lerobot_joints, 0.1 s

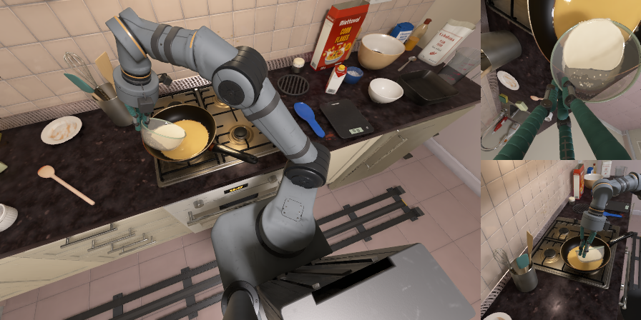R joints 43 -92 36 54 -16 81 -138, 503 320 188, 15 35 -92, -29 -88 -38, 9. Torso joints 748. Camera 4 146 654, 48 -17 -86, -33 -94 0
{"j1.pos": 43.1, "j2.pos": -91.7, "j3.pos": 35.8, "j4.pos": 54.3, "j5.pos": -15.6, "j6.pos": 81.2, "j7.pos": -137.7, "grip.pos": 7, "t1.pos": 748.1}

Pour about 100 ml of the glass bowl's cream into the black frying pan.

{"j1.pos": 44.0, "j2.pos": -91.0, "j3.pos": 35.7, "j4.pos": 54.2, "j5.pos": -13.0, "j6.pos": 81.4, "j7.pos": -139.0, "grip.pos": 0, "t1.pos": 748.3}
